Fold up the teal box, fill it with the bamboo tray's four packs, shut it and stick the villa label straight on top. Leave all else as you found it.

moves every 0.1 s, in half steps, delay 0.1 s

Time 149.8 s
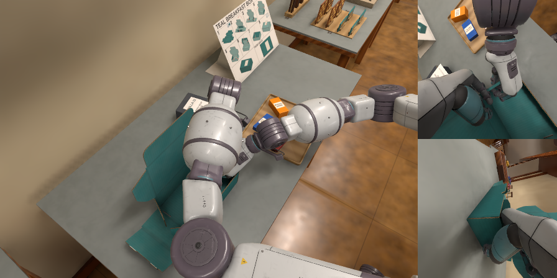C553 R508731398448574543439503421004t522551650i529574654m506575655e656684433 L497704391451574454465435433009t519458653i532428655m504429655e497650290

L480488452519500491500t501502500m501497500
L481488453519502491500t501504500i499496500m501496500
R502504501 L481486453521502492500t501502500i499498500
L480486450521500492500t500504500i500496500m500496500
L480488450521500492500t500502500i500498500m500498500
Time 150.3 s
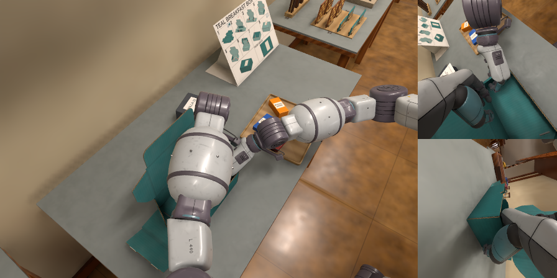C553 R508731398447574541439500421004t521551650i529574654m506576656e657684433 L492700379456585469460451423020t521463653i530421655m505422654e493651268

L478490449522500490500t500505500i500495500m500495500
L475490448522502490500t501501500i500499500m501498500
L473494442522502490500t501504500i500496500m501496500e505498398
L470498439524502491500t501502500i500499500m500499500
L465502435526502490500t500505500i500495500m500496500
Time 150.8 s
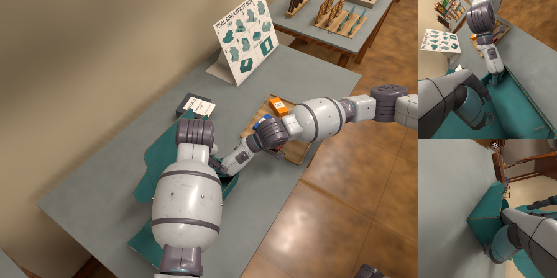C553 R508731398447574541439500421004t521551650i529574654m506576656e658684433 L487697367463592487456470416029t521467653i530417655m506417654e493652243

L459506428529504489500t500502500i500499500m500498500
L452514420532506488500t500504500i500496500m500496500
L444522413534506487500t500502501i500499500m500498500
Rt500522490i500481492 L440528408536506487500t500505501i500495500m500496500e546486380
L438532407536506487500t500501500i500499500m500499500
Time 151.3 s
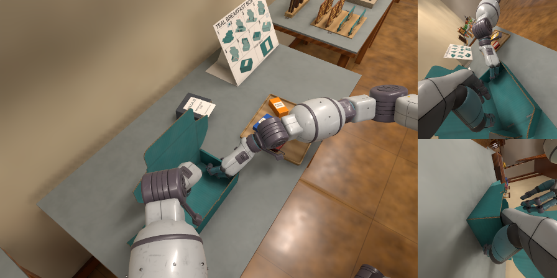C553 R508731398447574541439500421004t521551650i529574654m506576656e658685433 L477699349472595512451497413039t521472653i530412655m506412654e500652213

L436532407536506487500t500504500i500496500m500496500
L438534407537506485500t500500499i499500500m500499500
L437534409536506487500t500503500i500497500m500496500
L438534412534506487500t500501500i500499500m500499500e528508460
L445530421531506489500t500504500i500496500m500496500e519512476
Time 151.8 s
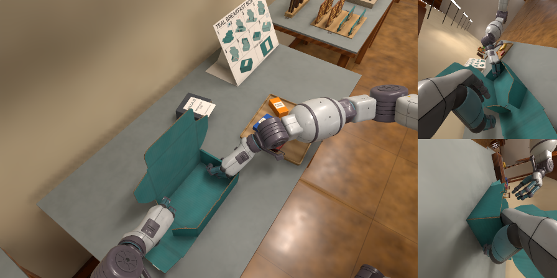C553 R508731398447574541439500421004t522551650i530574654m506576656e658684433 L461706327484589543448530420046t521475653i530409655m506408655e511650191

L455524437526506491500t500507500i500493500m500494500e512516488
L476518465515504496500t500508500i500493500m500493500
Rt501523490
L501502503
hold
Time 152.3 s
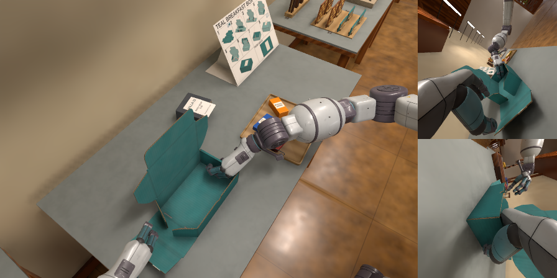C553 R508731398447574541439500421004t522551650i530574654m506576656e658685433 L452710315491580559447547429062t521484653i530401655m506400655e514652187

hold
hold
hold
L501502503
hold
hold
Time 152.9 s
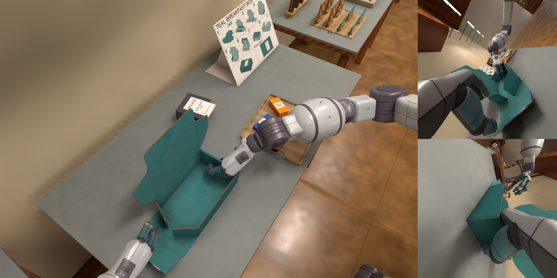C553 R508731398447574541439500421004t522551650i530574654m506576656e658685433 L453710315491580559447546429063t521484653i530401655m506400655e513652187

L500502500
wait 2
R499508502
R499512502
R500514500t502523490m500493497
R499516502
hold
R499516502
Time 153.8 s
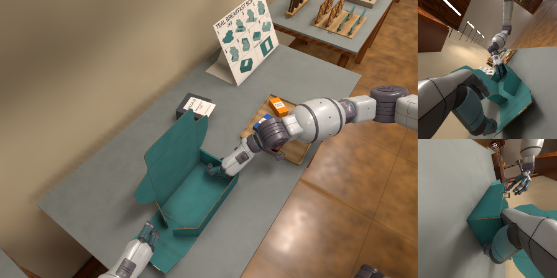C553 R508731398446574541439499421004t521551650i529574654m505576655e658685433 L453710315491580559447546429063t521484653i530401655m506400655e513652187

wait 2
R499518502 L503528497498498499500t501502500i500497500m500498500
L511556494497496501500t501503500i500496500m500497500
L519578497492496503500
Rt503521491i500482493m501489494 L519574506487496505500
L523556523486498507500
L527534538489500506500e492504514
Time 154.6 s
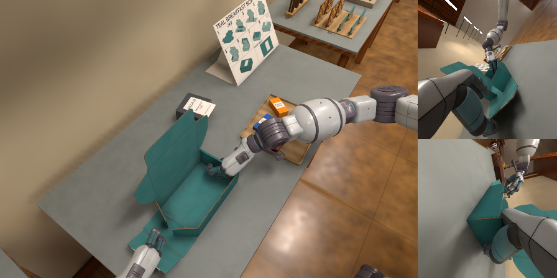C553 R508731398446574541439499421004t521551650i529574654m505576655e658685433 L456721314489582556448543426069t522487653i530397655m506397655e515655187

L529516548
L529506548500500500500
L528504545
L527504542503500497500
L522504536
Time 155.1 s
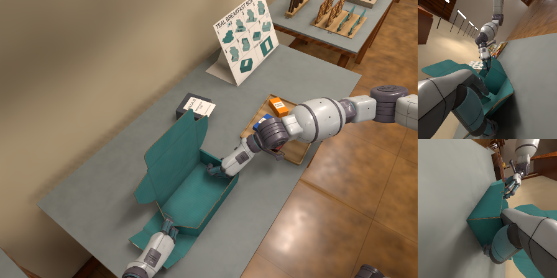C553 R508731398446574541439499421004t522551650i529574654m505576655e658685433 L464728324486585551447537424070t521488653i530397655m506397654e513658190

L516504529
L510496522497500501500
L508488517492500503500m500499500
L508480517483500508500t502496501
L511478520477502512500
